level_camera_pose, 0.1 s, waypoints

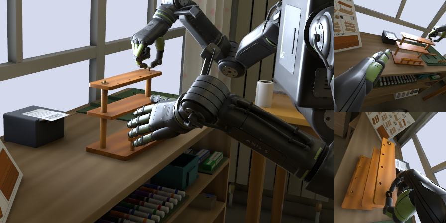R -38 282 1514, -1 100 1, -74 0 -67, 6, tips 18 32 107, 18 61 108, 6 45 65, -10 42 57, -22 41 52. L 50 311 1044, 35 57 74, 92 -7 -38, 30, tips 56 -104 74, 27 -144 97, 4 -154 102, -18 -145 98, -40 -123 85. Base. Camera 469, 2 26 97, 100 -6 0
R490571629499600501426500433006t500500500i500500500m500500500r500500500l500500500 L512578511535557574592493462030t500500500i500500500m500500500r500500500l500500500 B500500500

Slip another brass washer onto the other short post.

R490571629499600501426500433000t500503498i501495498m500499501r500499501 L512578511535558574592493461029t501501501l500500499
